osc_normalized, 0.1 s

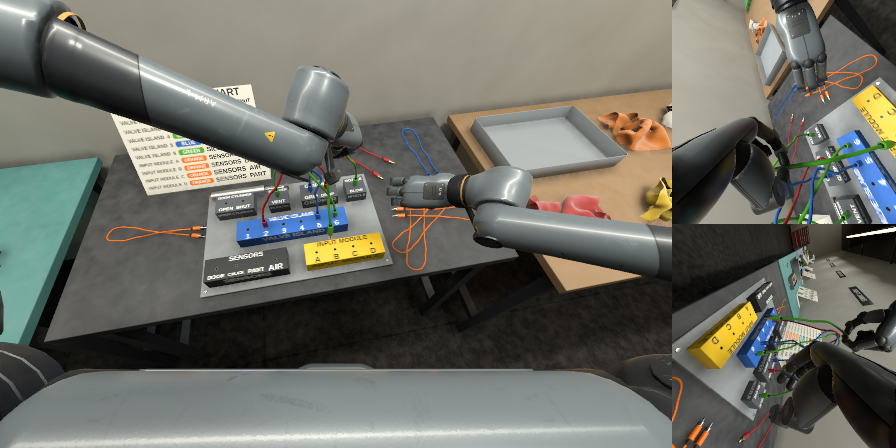R 520 -172 212, 64 6 -77, -1 100 7, 30, tips 17 23 124, 26 70 125, 6 70 125, -15 70 121. L 543 17 325, 35 44 -83, -55 81 19, 0, tips 18 -37 108, 24 -53 109, 6 -45 63, -14 -43 57. Base. Head 0 57. Camera 120 -1 714, 54 0 -84, 0 -100 0

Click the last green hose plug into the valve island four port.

[-0.046, 0.073, 0.045, -0.010, 0.000, 0.006, 0.38, 0.000, 0.000, 0.000, 0.000, 0.000, 0.000, 0.000, 0.000, 0.000, 0.000, 0.000, 0.000, -0.001, 0.032, -0.009, 0.011, -0.003, -0.048, 0.99, 0.000, 0.000, 0.000, 0.000, 0.000, 0.000, 0.000, 0.000, 0.000, 0.000, 0.000, 0.000, 0.000, 0.000, 0.000, 0.000, 0.000]
